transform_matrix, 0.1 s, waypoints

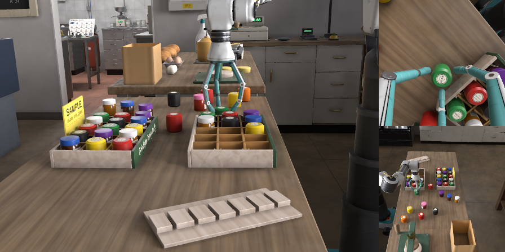R 449 -67 51, 0 0 -100, -32 95 0, 57, tips 0 -35 200, 31 17 200, -30 17 200. Base. Camera 332 1199 351, 16 -95 -27, -99 -16 -3
matrix: -0.949 -0.317 -0.004 0.449 -0.317 0.949 0.001 -0.067 0.004 0.003 -1.000 0.051; gripper: 0.057; thumb: 0.000 -0.035 0.200; index: 0.031 0.017 0.200; middle: -0.030 0.017 0.200
base: 0.000 0.000 0.000

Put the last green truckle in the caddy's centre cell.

matrix: -0.948 -0.317 -0.002 0.450 -0.317 0.948 0.003 -0.067 0.001 0.004 -1.000 0.045; gripper: 0.044; thumb: 0.000 -0.027 0.200; index: 0.025 0.014 0.200; middle: -0.024 0.013 0.200
base: 0.000 0.001 0.000
